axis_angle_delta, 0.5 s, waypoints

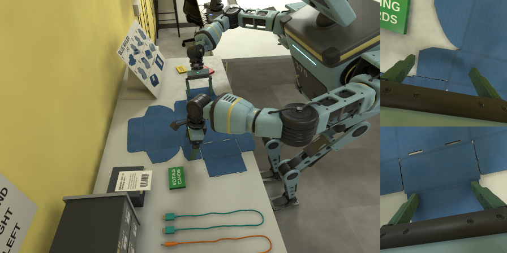R 538 -214 818, 0 52 -86, 100 0 0, 106. L 657 147 830, 18 -2 -98, -2 -100 2, 110. Base. Camera 748 734 1527, -11 -70 -70, -98 18 -3

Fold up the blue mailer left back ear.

right position: 0.0 -0.1 -2.1; rotation: -1.00 0.00 -0.07 1.0; gripper: 10.6
left position: 0.3 0.0 -2.6; rotation: -0.75 -0.49 -0.44 0.4; gripper: 10.7
base: 0.0 0.0 0.0
